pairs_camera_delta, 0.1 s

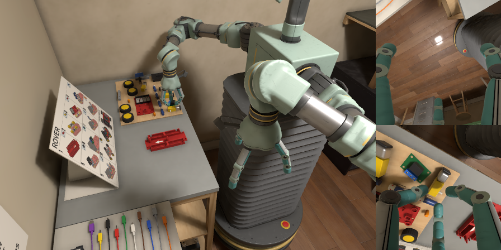R -76 -112 1268, 2 75 67, 21 65 -73, 32, tips 0 -28 146, 19 11 145, -20 11 145. L 160 95 655, 2 74 67, -29 -64 72, 142, tips 0 82 147, 71 -41 147, -71 -41 147. Base. Camera 825, -2 -74 -67

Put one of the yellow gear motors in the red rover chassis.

R: position x=+0 y=+5 z=+3 rotation rx=+0.0 ry=+0.0 rz=+0.0 grip=+6 thumb thumb_x=+0 thumb_y=+0 thumb_z=+1 index index_x=+5 index_y=+3 index_z=+2 middle middle_x=-5 middle_y=+2 middle_z=+2 | L: rotation rx=+0.0 ry=+0.0 rz=+0.0 | base forward=+0 left=+0 turn_left=+0.0
